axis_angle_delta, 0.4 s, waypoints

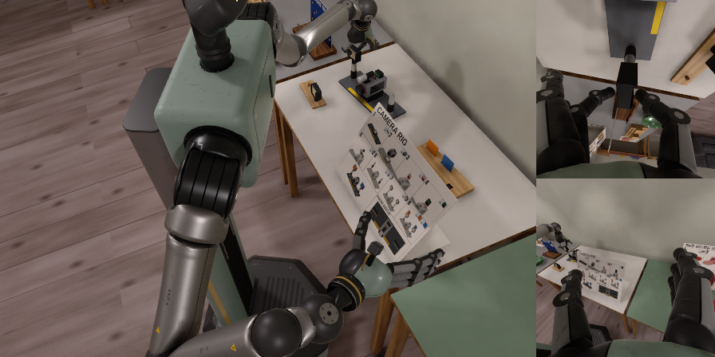R 418 -238 1309, 55 80 -23, 82 -57 0, 126, tips 0 -75 145, 23 74 147, 0 74 147, -23 74 147. L 301 813 941, -14 30 -94, -81 -59 -7, 29, tips 0 23 144, 23 -90 139, 0 -24 146, -23 -91 139. Base. Camera 329 -685 2082, -18 58 -79, 98 16 -11

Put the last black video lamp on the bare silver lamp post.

right position: 0.0 0.0 0.0; rotation: 0.89 -0.46 -0.02 0.1
left position: -1.5 -1.5 3.3; rotation: 0.04 -0.58 0.81 8.8; gripper: 6.6; thumb: 0.0 2.1 0.1; index: 0.0 -1.3 -1.0; middle: 0.0 -1.8 0.0; ring: 0.0 -1.1 -0.8
base: 0.0 0.0 0.0
